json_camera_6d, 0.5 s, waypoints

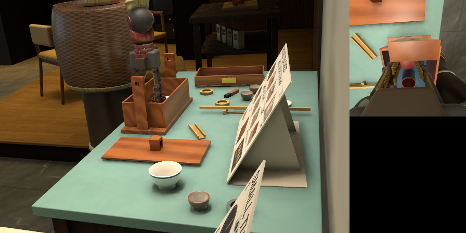R -85 -50 1399, 9 93 36, -95 -3 31, 47. Base. Camera 1313, -9 -93 -35
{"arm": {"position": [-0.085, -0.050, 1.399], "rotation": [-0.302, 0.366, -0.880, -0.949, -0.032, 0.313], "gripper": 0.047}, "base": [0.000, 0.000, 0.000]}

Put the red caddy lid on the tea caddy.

{"arm": {"position": [-0.085, -0.048, 1.400], "rotation": [-0.302, 0.367, -0.880, -0.949, -0.032, 0.312], "gripper": 0.060}, "base": [0.000, 0.000, 0.000]}
